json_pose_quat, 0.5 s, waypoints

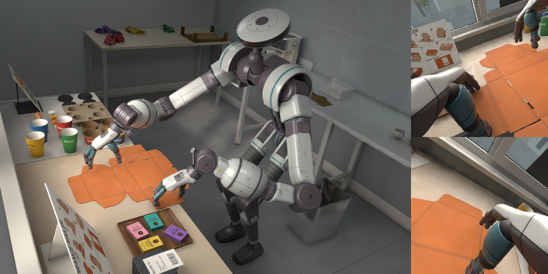R 857 -98 810, -7 1 -100, 98 -20 -7, 110, tips 21 -7 153, 30 124 154, 6 123 155. L 680 210 776, 1 -26 -97, -100 1 -2, 95, tips 21 0 153, 30 -115 154, 7 -116 154. Base. Camera 1297 1310 1784, -50 -72 -48, -85 52 11
{"right": {"position": [0.857, -0.098, 0.810], "rotation": [0.025, -0.775, -0.631, 0.026], "gripper": 0.110, "thumb": [0.021, -0.007, 0.153], "index": [0.030, 0.124, 0.154], "middle": [0.006, 0.123, 0.155]}, "left": {"position": [0.680, 0.210, 0.776], "rotation": [0.088, 0.695, -0.707, 0.097], "gripper": 0.095, "thumb": [0.021, 0.000, 0.153], "index": [0.030, -0.115, 0.154], "middle": [0.007, -0.116, 0.154]}, "base": [0.000, 0.000, 0.000]}

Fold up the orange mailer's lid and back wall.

{"right": {"position": [0.957, -0.020, 0.809], "rotation": [0.009, -0.812, -0.584, 0.009], "thumb": [0.022, -0.007, 0.153], "index": [0.030, 0.123, 0.154]}, "left": {"position": [0.680, 0.210, 0.761], "rotation": [0.092, 0.696, -0.706, 0.093], "index": [0.030, -0.116, 0.154], "middle": [0.005, -0.116, 0.155]}}
